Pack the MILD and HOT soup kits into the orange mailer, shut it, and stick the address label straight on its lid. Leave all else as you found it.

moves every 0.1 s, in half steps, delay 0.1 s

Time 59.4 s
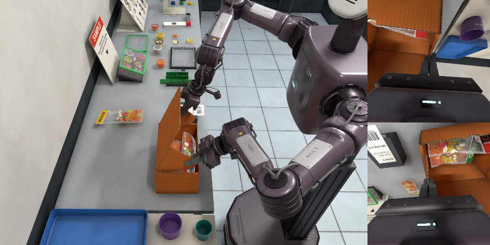C546 R502719474460592500497499400002e553631540 L506726415421562498504502400002e559653340

R513520500499498521500 L509524500499502521500e447434569
R509514500501500515500 L506518499498502514500e457454571
R507508501500500509500 L504510498500502509500e473476545
Le491492513
hold
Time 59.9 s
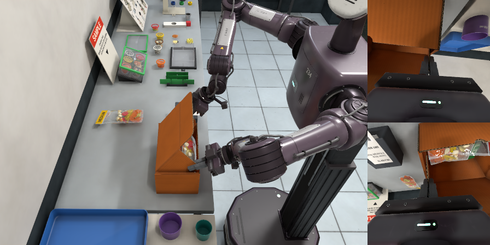C546 R505724474444583500497498400002e554635541 L508731414411546498503502400002e549640354

R504498498
hold
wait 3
R502498499500500500522
hold
hold
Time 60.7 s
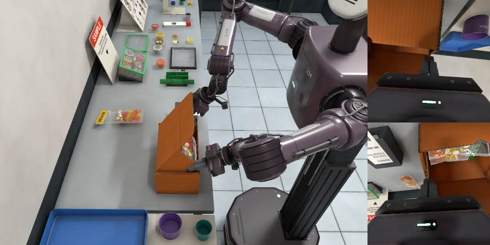C546 R505724474444583500497498400002e554635541 L508731414411547499503502400002e549639354

hold
hold
hold
R506494499
R516478501
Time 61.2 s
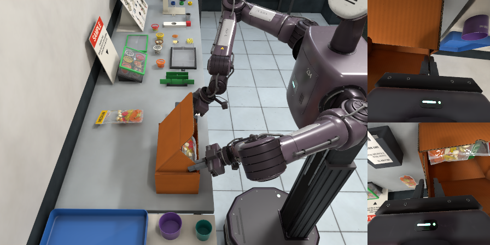C546 R505724474444583500497498400024e554635541 L508731414411547499503502400002e549639355

R528460506500496500506e514474515
R538444522500482500500
R537440539500468500516
R529452555499458498500
R516464559499450498511
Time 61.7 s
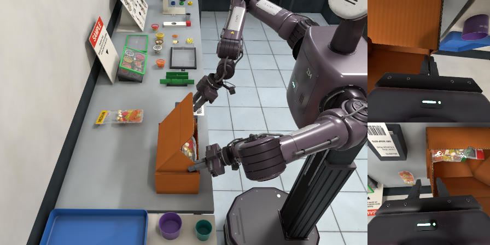C546 R513711480445583490515498401040e564629553 L508731414411546499502502400002e548639355

R503466552498446501500
R494462537499446503512
R484456521501446502500
R476450510500446500512
R469444500500446500500e485478492
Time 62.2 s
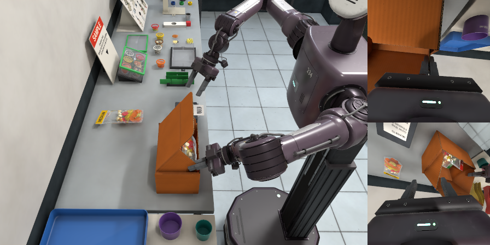C546 R512701491457583464561497421070e591635570 L508731414412547498503502400002e549639354

R464440491500446500513e465466484
R462442481500446500500
R461444470498446501512
R459450453499448503500
R460462433501452502500
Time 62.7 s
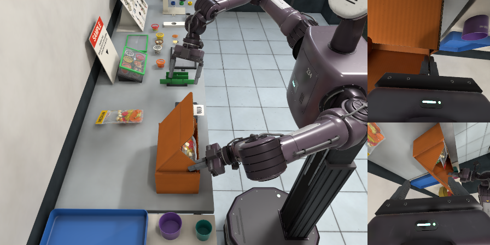C546 R500685487481582446593497463100e581627565 L508731414412547499503502400002e549639354

R468484409500460500500
R475502396500470500500e422478420
R483510403500478500500e437488427
R488510417499484503500e450496436
R490508436499488503500
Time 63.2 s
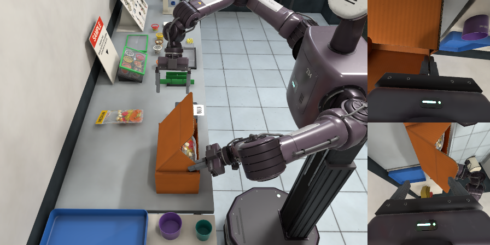C546 R492683462499582443600497494100e560619545 L508731414411546499502502400002e549639355

R495506453500492500500
R496504469500494500500
R498502483
hold
R502498499
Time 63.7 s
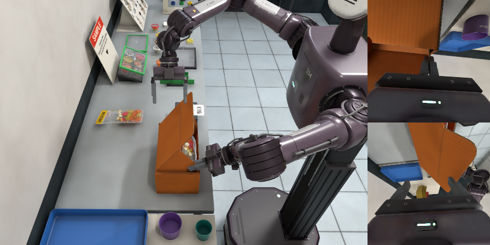C546 R490685452502582443600498500100e554619536 L508731414412547499502502400002e549639355

hold
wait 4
R503498496
hold
hold
hold
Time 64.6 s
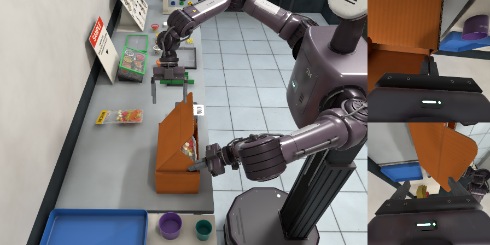C546 R490685452502582443600498500100e554619535 L508731414412547499502502400002e549639354

hold
R513508498
R525520496
R536530496
R538534496
R538542496
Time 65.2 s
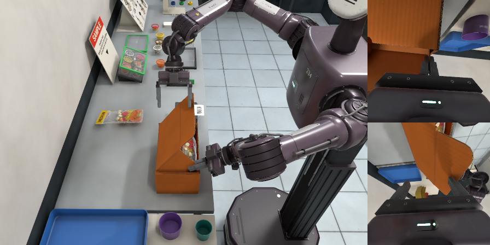C546 R495690451502582443600498500100e555621538 L508731414411546499502502400002e549639355

R532550497
R523556497
R517558498
R506558499e491522496
R499554498e488518488
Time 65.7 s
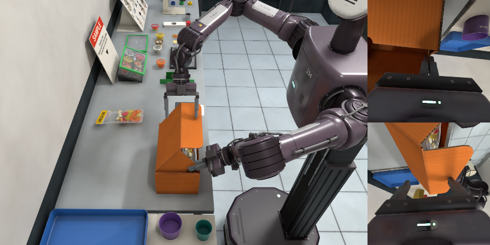C546 R501703451502582442600497500100e555628542 L508731414411546499503502400002e548639355

R496544500e488514484
R496532500501500502460e490514489
R496516500499500503460
R498506501499500503460 L503500501
hold
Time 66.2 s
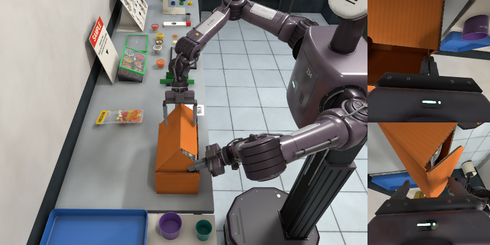C546 R500711451503582442600497501100e553631540 L508731414411546499503502400002e548639355

R498500501501500502460
R497498499501500502473
hold
hold
hold
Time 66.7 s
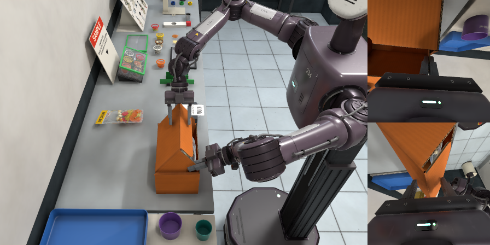C546 R499711451502582443600498501061e553631540 L508731414411546498503502400002e549640355

hold
hold
hold
L503498501500500500520
hold
L502498499
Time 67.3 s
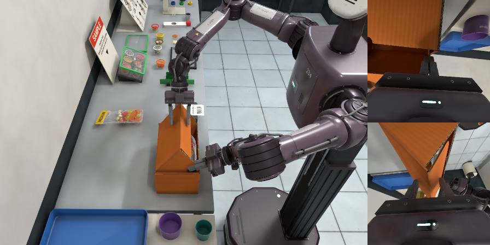C546 R499711451502582443600498500055e553631540 L508731414411546498503502400002e548640355

hold
hold
hold
L504498500
L518492500
L536482500
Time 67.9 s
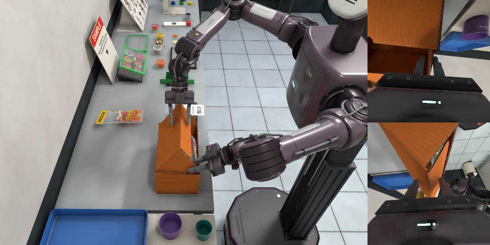C546 R499711451502582443600498501055e553631540 L508731414411546499503502400022e549639355

L559464497498504496500
R504502500501500502500 L572452497494512492493
R511508499500500509500 L555456495488524484500
R517516498499502521500 L531464491484534477487e561456421
R522524500500502527500 L515468490482536473500e580476413
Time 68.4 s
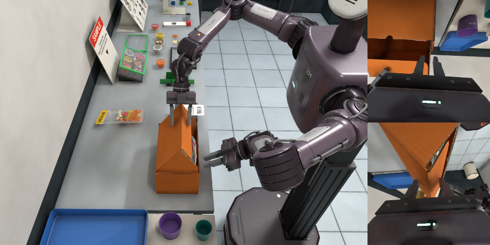C546 R501712451497582442600503500054e554632542 L523721414417555507489496401016e555634345

R525530501499500530497 L510472493482538473491e585502415
R524532499500500531509 L504476494482538473500e565506441
R522534500500500531500 L497478499480538474500e534494474
R521536501500500531500 L490484507479536472500
R519536502500500531500 L485488514481536471500
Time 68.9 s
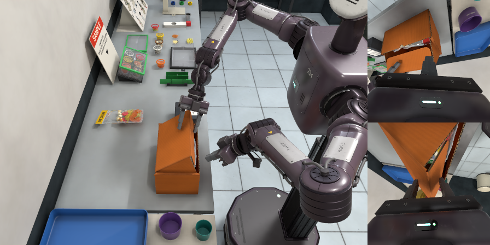C546 R507720451473577443594533499053e560637550 L524714412439576522452486413000e573631327

R514534502499500530500 L480492523481538471500
R510530502499500525500 L475496530482538473500
R508520503500500518500 L470498535482536473500
R506512504501500511500 L469500536481536471500e443468573
L469500536482538473500
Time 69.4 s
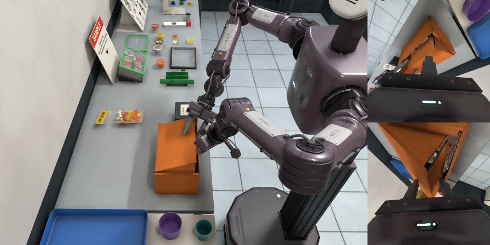C546 R510728451456569442584553500054e564644554 L516713420470593523422490439000e564622337

R502502504501500502500 L470500533483536475500
L473516531485528479500
L476532528488520486500
L483540520495512494500
L489538510
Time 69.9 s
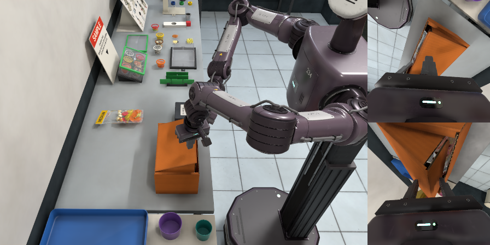C546 R510729451455568442584555500054e564645554 L508718429494599514407500463000e550619359

L497530504
L498518501
L500506500
hold
hold
hold
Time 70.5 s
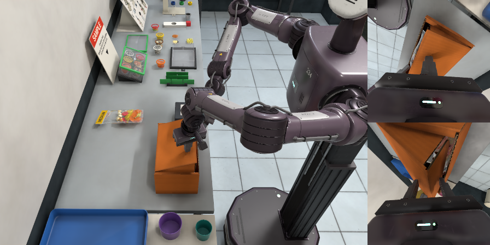C546 R510729451455568442584555500054e564645554 L506724430494599514407500464000e548623362

hold
R500498496 L501498497
hold
hold
R501500497 L501500497
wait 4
R509488509500500500510
R521472523500500500507
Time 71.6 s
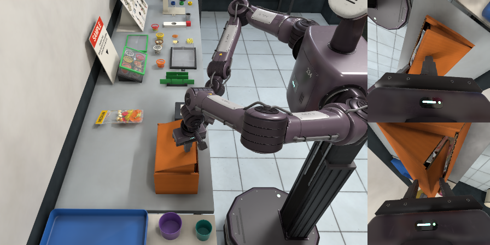C546 R510729451455568442584555500054e564645554 L506724430494599514407500464000e548623362

R534452546502502504500e550474542
R548444565504504507500e579474557 Le499496507
R553466583507512519503e608506565 Le499492507
R550498591512520528489e620532557
R541520587513522531500e609538540 L506510499
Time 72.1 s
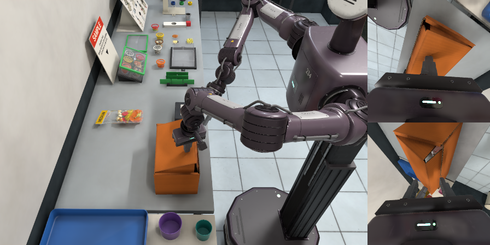C546 R519718465448566446579561498056e583642567 L506724429494599514407500464000e548622363

R535526579514520533500e584530521 L508520498
R531530576514522533493e556526510 L510528497
R531530576514522533500e527534500 L510532497
R532530578514522533495e504540496 L510534497
R534528581515524535500e490554489 L508536498
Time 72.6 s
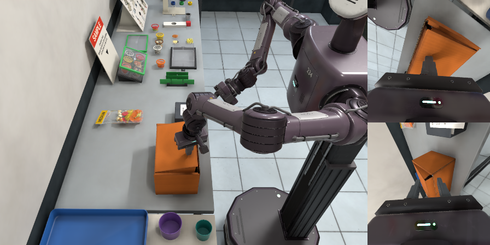C546 R529725488421552468557582493043e605650573 L508729430494599514407500464000e547625363

R537530582516526537492e484568486 L505538497
R537528575514524533500e493572481 L504528498
R535522565512520530500e505566479 L503516496500498500500
R526516547510516524500e524554486 L503498487
R518512531506512517500e545542491 L504486476
